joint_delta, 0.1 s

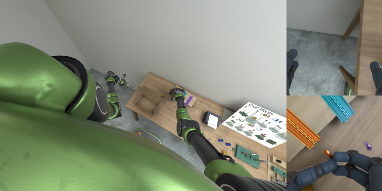R joints -19 25 46 9 -39 152, 607 -46 38, -3 -17 -98, -77 -63 13, 0, tips 0 -4 128, 12 7 131, -12 2 129. L joints 44 10 76 44 -99 38, 491 457 106, 42 0 -91, 1 -100 0, 126, tips 0 75 145, 12 -74 147, -12 -74 146. Torso joints 796. Base. Camera 89 32 981, 38 21 -90, 48 -88 0

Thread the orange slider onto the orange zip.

R497488523495488507500t500507495i500491495m500496498 L500501499500501500500t500500500i500500500m500500500 B500500500
